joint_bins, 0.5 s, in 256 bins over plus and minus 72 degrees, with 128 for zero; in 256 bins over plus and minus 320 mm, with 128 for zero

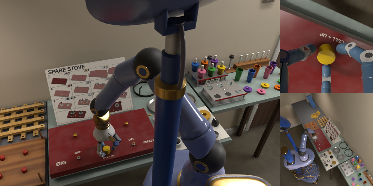R joints -58 33 3 114 -3 34 -37, 268 365 79, 0 -1 -100, -18 98 -1, 42, tips 0 -29 146, 25 15 147, -25 15 147. Torso joints 575. Base. Camera -416 198 948, 78 2 -63, 2 -100 -1

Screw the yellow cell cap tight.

144 129 148 129 108 129 69 51 128 130 128 125 126 128 130 126 128 128 128 128 128
